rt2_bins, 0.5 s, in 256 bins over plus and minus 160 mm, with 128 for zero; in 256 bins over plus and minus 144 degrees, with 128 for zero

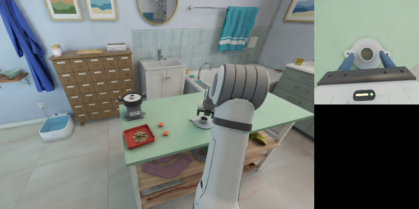R 605 -307 890, 39 -22 -90, -49 -87 0, 75. Camera 11 131 1419, 81 -18 -55, -21 -98 0

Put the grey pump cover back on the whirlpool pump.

0 129 127 118 128 128 128 80
